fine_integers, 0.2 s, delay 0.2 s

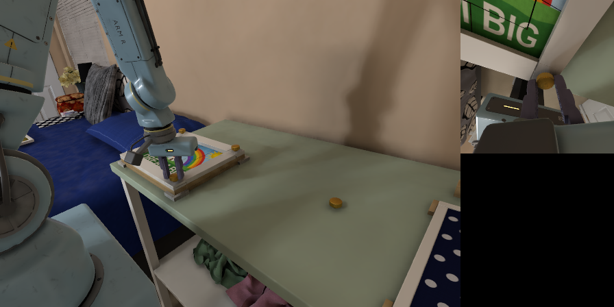R 352 119 56, 0 0 -100, 58 -81 0, 23. Base. Camera 106 -381 341, 60 67 -42, 71 -70 -10
35237,11933,5582,-29881,-9624,59,2330,0,0,0

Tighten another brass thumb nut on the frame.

36314,12078,5574,-31115,4400,-2,1862,-1,2,0
